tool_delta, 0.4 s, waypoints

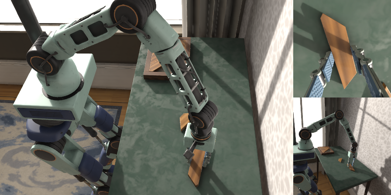R 102 969 500, -1 100 0, -95 -1 30, 42. Base. Camera 1000, -6 77 64, 100 8 0

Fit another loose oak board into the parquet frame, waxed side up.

R500500495500500500490 B500500500
